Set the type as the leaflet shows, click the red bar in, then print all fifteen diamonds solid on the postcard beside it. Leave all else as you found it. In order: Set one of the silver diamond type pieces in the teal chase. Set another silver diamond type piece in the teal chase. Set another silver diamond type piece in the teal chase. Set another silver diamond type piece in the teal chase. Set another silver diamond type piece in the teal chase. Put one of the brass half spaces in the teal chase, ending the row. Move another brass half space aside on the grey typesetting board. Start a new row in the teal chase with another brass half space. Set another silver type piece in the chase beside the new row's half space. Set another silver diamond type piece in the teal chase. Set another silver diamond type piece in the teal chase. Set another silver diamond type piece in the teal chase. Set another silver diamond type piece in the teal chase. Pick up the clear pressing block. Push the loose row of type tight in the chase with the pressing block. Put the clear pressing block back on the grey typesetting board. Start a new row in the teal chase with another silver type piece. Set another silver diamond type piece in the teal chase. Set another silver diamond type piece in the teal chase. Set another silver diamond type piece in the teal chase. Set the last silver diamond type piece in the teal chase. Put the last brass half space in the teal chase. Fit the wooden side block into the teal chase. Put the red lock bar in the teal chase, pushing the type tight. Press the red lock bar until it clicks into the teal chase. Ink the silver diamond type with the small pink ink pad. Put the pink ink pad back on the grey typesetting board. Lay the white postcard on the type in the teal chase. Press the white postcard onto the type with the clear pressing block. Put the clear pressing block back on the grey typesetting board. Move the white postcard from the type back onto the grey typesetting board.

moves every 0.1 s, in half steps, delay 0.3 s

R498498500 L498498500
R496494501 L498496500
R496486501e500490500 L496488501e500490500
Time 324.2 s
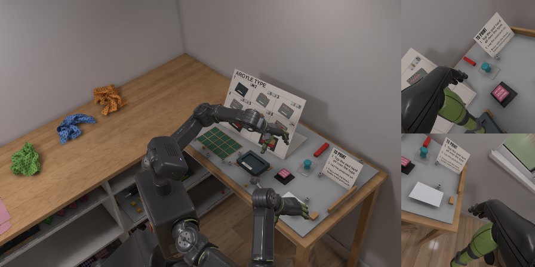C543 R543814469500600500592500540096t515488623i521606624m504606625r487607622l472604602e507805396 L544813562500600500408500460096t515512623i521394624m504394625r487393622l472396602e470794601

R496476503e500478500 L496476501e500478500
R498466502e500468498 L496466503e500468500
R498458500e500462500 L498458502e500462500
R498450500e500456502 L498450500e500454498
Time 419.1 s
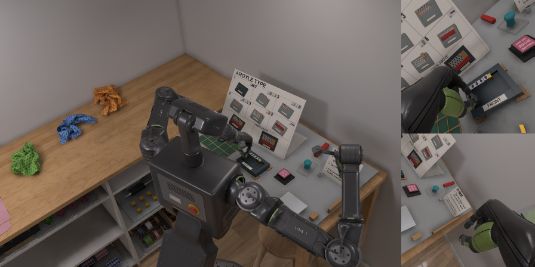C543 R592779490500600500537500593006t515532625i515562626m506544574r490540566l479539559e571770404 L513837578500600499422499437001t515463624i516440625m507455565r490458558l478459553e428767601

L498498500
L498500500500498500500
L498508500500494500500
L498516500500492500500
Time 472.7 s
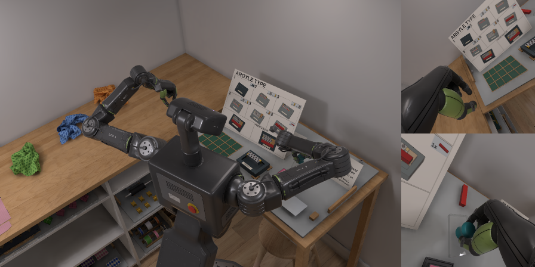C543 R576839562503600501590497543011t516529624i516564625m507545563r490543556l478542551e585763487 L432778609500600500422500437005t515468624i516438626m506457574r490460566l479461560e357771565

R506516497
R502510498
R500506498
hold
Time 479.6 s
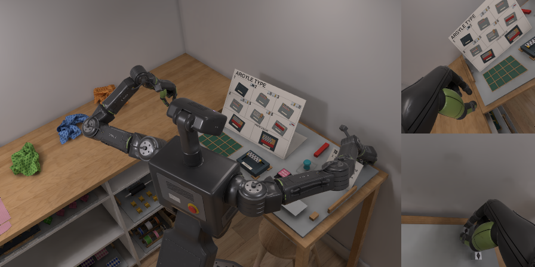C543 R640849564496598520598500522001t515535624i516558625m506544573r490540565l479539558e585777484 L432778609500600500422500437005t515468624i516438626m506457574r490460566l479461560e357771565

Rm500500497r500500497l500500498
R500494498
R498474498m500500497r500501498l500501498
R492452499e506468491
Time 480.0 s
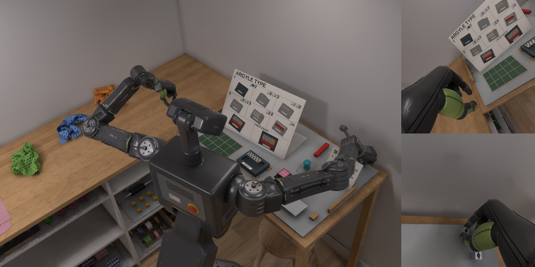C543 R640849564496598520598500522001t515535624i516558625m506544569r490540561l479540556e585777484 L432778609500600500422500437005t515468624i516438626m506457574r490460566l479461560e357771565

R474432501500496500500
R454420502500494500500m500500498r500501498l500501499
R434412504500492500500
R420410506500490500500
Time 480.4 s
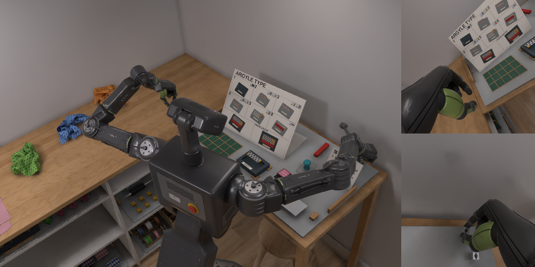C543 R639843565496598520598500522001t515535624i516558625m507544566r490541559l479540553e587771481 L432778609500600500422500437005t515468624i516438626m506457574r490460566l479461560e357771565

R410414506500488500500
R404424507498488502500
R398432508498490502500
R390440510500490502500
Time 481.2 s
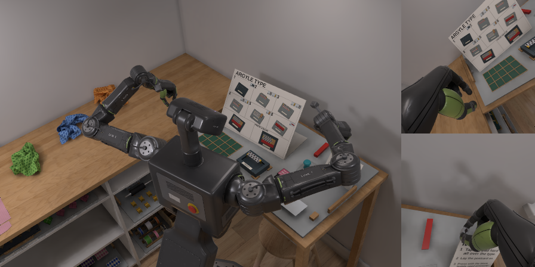C543 R605812568494598520594499535001t515535624i516558625m507544565r490541557l478541552e589756473 L432778609500600500422500437005t515468624i516438626m506457574r490460566l479461560e357771565

R378486510498488502500
R378494510500490500500
R378506510500490500500
R380514510500488502500e471490562
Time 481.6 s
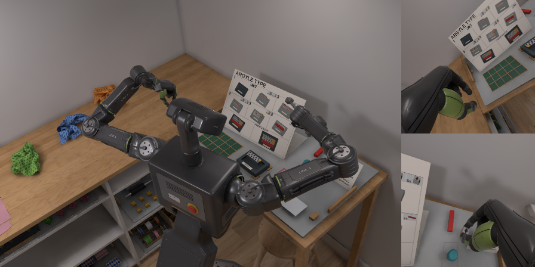C543 R576805570492598519590499544001t515535624i516558625m507544565r490541557l478541552e586749480 L432778609500600500422500437005t515468624i516438626m506457574r490460566l479461560e357771565

R382526509500488502500
R385534507500488500500
R389546506500488500500
R394554507500490502500
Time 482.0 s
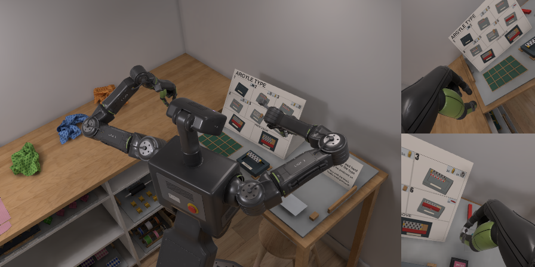C543 R550807573490598518586499551001t515535624i516558625m507544565r490541557l478541552e579747494 L432779609500600500422500437005t515468624i516438626m506457574r490460566l479461560e357771565

R401566506500490502500
R414572506500490502500
R431568502500490500500
R445562502500492500500
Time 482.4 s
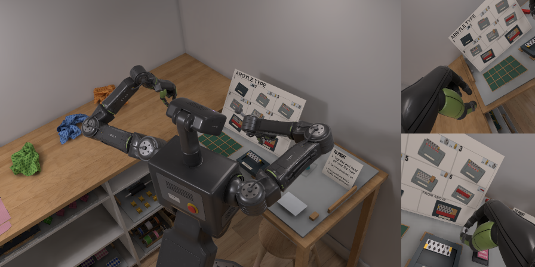C543 R527818575489598517582500557001t515535624i516558625m507544565r490541557l478541552e570754510 L432779609500600500422500437005t515468624i516438626m506457574r490460566l479461560e357771565

R462552501
R473540499502498500500
R486520499502498500500
hold
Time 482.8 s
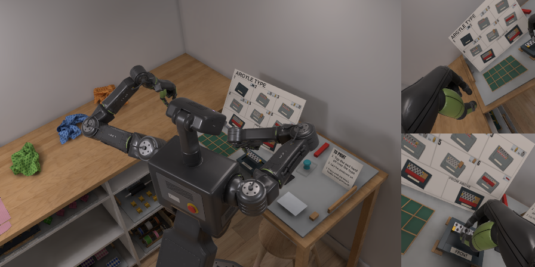C543 R513833576488598516578500562001t515535624i516558625m507544565r490541557l478541552e562763518 L432779609500600500422500437005t515468624i516438626m506457574r490460566l479461560e357771565

R502498498
hold
hold
hold
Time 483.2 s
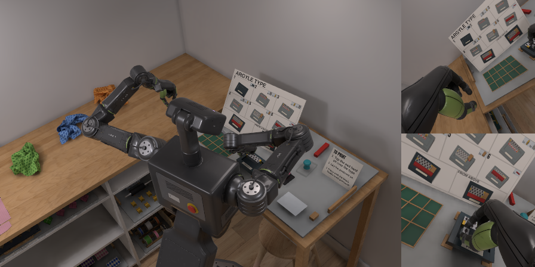C543 R510837576488598516578499563001t515535624i516558625m507544565r490541557l478541552e560765520 L432779609500600500422500437005t515468624i516438626m506457574r490460566l479461560e357771565

R504506497500504500500
R506518499500508500500
R504524499
R502524498
R499518496
R497512496
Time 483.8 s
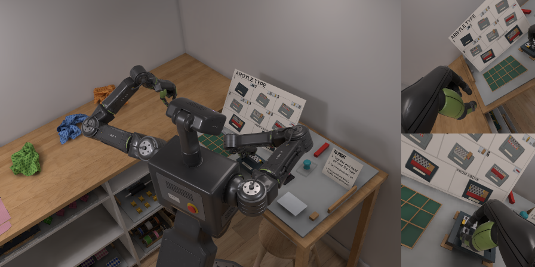C543 R511839576488598516579500561001t515535624i516558625m507544565r490541557l478541552e560766520 L432778609500600500422500437005t515468624i516438626m506457574r490460566l479461560e357771565

R494504499
R494500501
hold
R500500498t501506498i501495498r500501500
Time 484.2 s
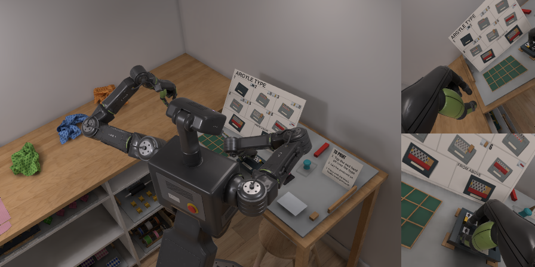C543 R510844576488598516580500560001t515535624i516558625m507544565r490541557l478541552e558769521 L432779609500600500422500437005t515468624i516438626m506457574r490460566l479461560e357771565

Rt500502500i500498500
Rt500499500i500501500r500499500
Rt500496500i499502500r500499500
Ri500502499
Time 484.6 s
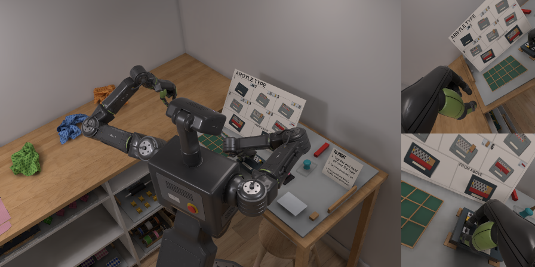C543 R510844577488598516580500560001t515535624i516558625m507544565r490542557l478541552e558769521 L432778609500600500422500437005t515468624i516438626m506457574r490460566l479461560e357771565

hold
hold
hold
Rt501497501
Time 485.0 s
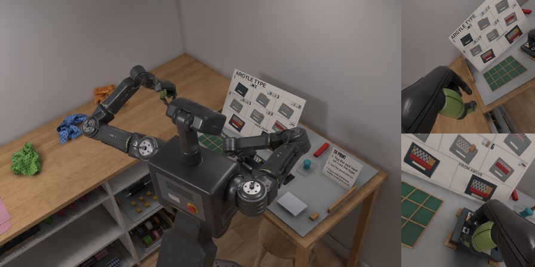C543 R510844577488598516580500560004t515534624i516561625m507544565r490541558l478541553e558769521 L432779609500600500422500437005t515468624i516438626m506457574r490460566l479461560e357771565

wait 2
R498478500t500497501
R499452506t500493501i499503501m500500502r500500502l500499501
R510430523498500500500t500496500m500498504r500499504l500499504
R526420534496502499500t500499499i500503500m500497504
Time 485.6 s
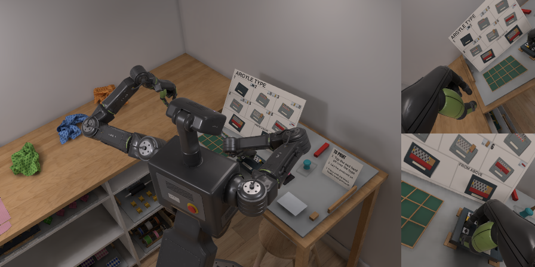C543 R510843577488598516580500560007t516531625i516561625m507544565r490541558l478541553e558768521 L432779609500600500422500437005t515468624i516438626m506457574r490460566l479461560e357771565

R558418530491502498500m500498504r500498503l500500503
R587422519487502496500m500500502r500500502
R607434507483502495500m500500502r500500502l500500502
R613444498480502493500m500500502r500500502
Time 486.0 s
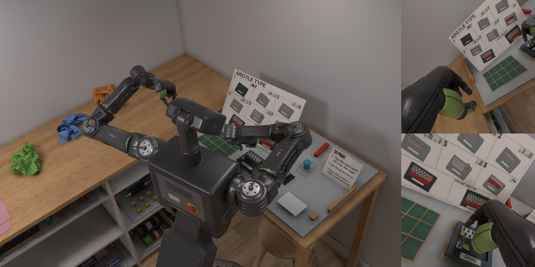C543 R513829582489598514580500560010t515528624i515564626m507542569r491540561l478540556e559761520 L432779609500600500422500437005t515468624i516438626m506457574r490460566l479461560e357771565

R616454491479502494500r499501503l501499502
R618460487477502494500m500501502
R619468482477502494500
R622474480479502494500
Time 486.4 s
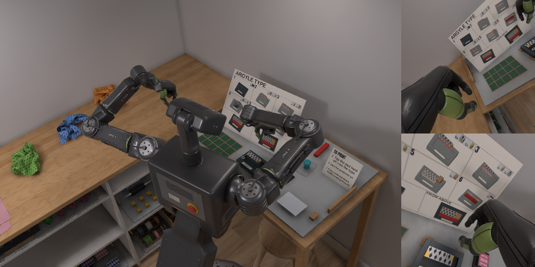C543 R540815583493600499581506558010t515529624i516565625m507541572r490540564l478540558e569750510 L432778609500600500422500437005t515468624i516438626m506457574r490460566l479461560e357771565

R624480475483502495500m499501501
R623484473487502496500
R623490471491502498500m500501501
R622496468494502499500
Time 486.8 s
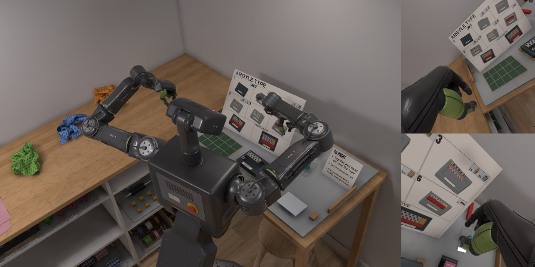C543 R566809579497599484583512555010t515529624i516565625m507543573r490540566l479539559e574748502 L432779609500600500422500437005t515468624i516438626m506457574r490460566l479461560e357771565

R621504464498502500500
R619510462502504502500
R618518458507504503500
R616526456511502502500
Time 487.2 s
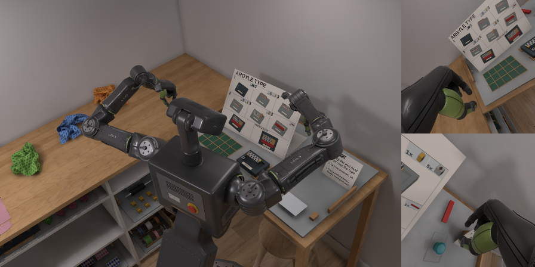C543 R592809573497598479583514553011t515529624i516565625m507543574r490540566l479539559e580750493 L432779609500600500422500437005t515468624i516438626m506457574r490460566l479461560e357771565

R611538453513502502500
R603552451513502504500
R591568451513502504500
R573578452513502502500
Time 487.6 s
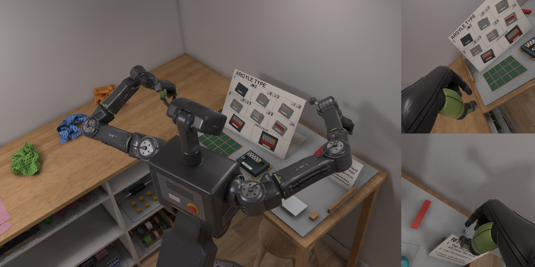C543 R617815564494599485584513552011t515529624i516565625m507543574r490541566l479539559e586756483 L432778609500600500422500437005t515468624i516438626m506457574r490460566l479461560e357771565

R549580458
R528574466506500499500
R512562475504500499500
R503546483
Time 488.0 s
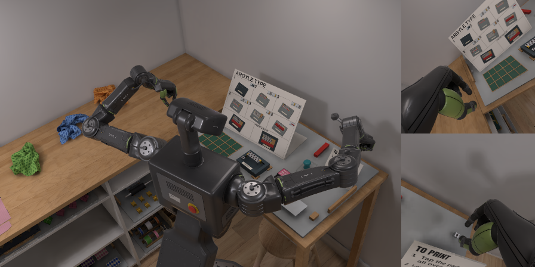C543 R633831555491599492584511552011t515529624i516565625m507543574r490541566l479539559e589765475 L432778609500600500422500437005t515468624i516438626m506457574r490460566l479461560e357771565

R501524492
hold
R500498498
hold
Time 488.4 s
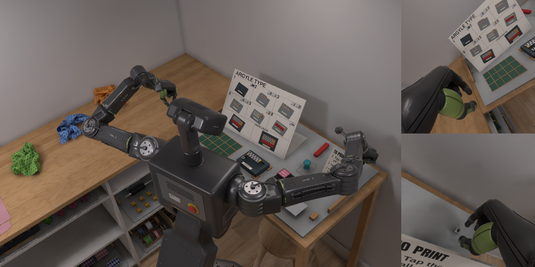C543 R635841552491599494584510553011t515529624i516565625m507543574r490541566l479539559e589770473 L432778609500600500422500437005t515468624i516438626m506457574r490460566l479461560e357771565

R498500498
R497508505500502500500
R496516511500506500500
R498522509
R500524502500504500500
R500518498
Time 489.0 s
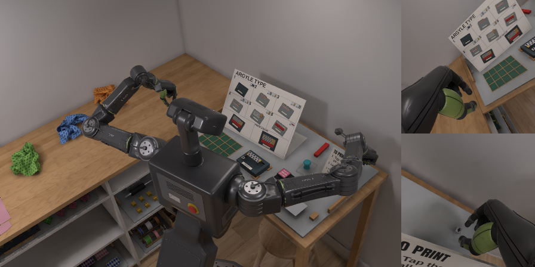C543 R634843553491599494585510552011t515529624i516565625m507543574r490541566l479539559e589771475 L432778609500600500422500437005t515468624i516438626m506457574r490460566l479461560e357771565

R500512498
R499508496
R500504498
R500500498
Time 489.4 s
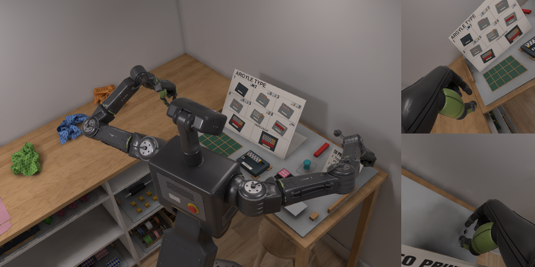C543 R634847554491599494586510549011t515529624i516565625m507543574r490541566l479539559e588773477 L432779609500600500422500437005t515468624i516438626m506457574r490460566l479461560e357771565

hold
Rt500504500i500496500
hold
Ri500495500
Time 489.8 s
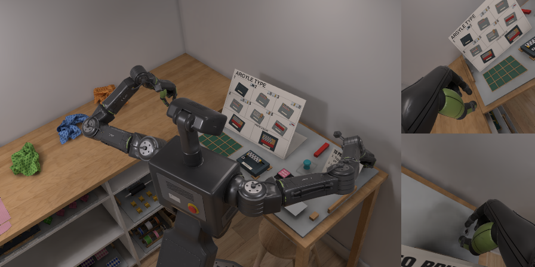C543 R634849554491599494586510549011t515529624i516565625m507543574r490541566l479539559e588774477 L432778609500600500422500437005t515468624i516438626m506457574r490460566l479461560e357771565

Rt499503500i500495500
Rt499503500i500495500
Rt500503500i501495500
Rt501500500i500498499
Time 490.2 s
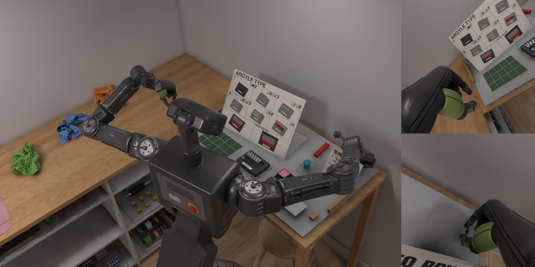C543 R634849554491599494586510549004t515533624i516560626m507543574r490541566l479539559e588774477 L432778609500600500422500437005t515468624i516438626m506457574r490460566l479461560e357771565

Rt501505499i501494498m500500499r500500499l500500499
Rt501507498i501493497m500500497r500500497l500500497
Rt500508498i501493498
Rm500500497r500500497
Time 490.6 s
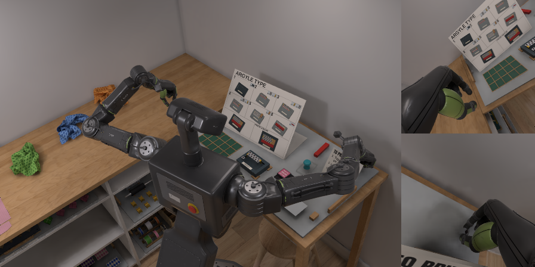C543 R634849554491599494586510549003t515533624i516558626m507543574r490541566l479539559e588774477 L432778609500600500422500437005t515468624i516438626m506457574r490460566l479461560e357771565

Rm500500497r500500497l501501498
Ri501493498m500500497l501501498
R500496498m500500497r500500497l501501498
R500476498m500500497l500500498
